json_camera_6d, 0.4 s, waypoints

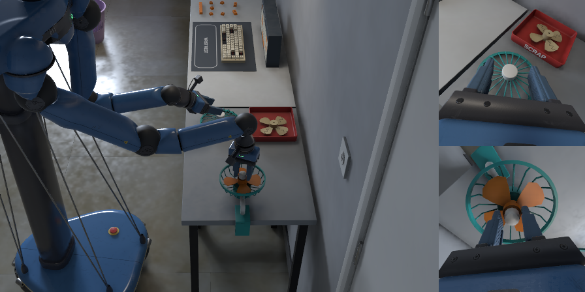R 80 97 1960, -1 74 67, -93 -26 26, 36. L -18 -156 2262, 73 15 67, 48 59 -65, 62. Camera 2251, 1 -74 -67
{"right": {"position": [0.080, 0.097, 1.960], "rotation": [-0.368, 0.621, -0.692, -0.930, -0.257, 0.264], "gripper": 0.036}, "left": {"position": [-0.018, -0.156, 2.262], "rotation": [0.493, -0.791, -0.362, 0.477, 0.594, -0.648], "gripper": 0.062}}

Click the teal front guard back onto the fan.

{"right": {"position": [0.080, 0.096, 1.960], "rotation": [0.492, 0.589, -0.641, -0.871, 0.326, -0.368], "gripper": 0.036}, "left": {"position": [-0.017, -0.156, 2.262], "rotation": [0.493, -0.791, -0.362, 0.477, 0.594, -0.648], "gripper": 0.062}}
